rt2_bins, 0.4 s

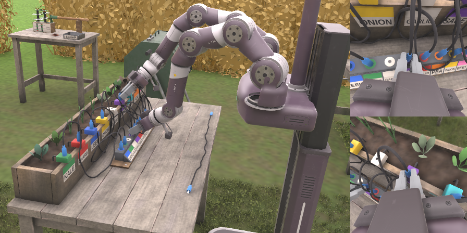R 659 -113 157, 60 44 -67, 59 -81 -1, 12. L 556 45 68, 75 -22 -62, -28 -96 0, 13. Base. Camera 151 1338 716, 16 -91 -39, -98 -20 5

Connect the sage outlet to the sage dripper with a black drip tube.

0 128 128 128 128 128 128 193 128 128 128 128 128 128 193 128 128 128
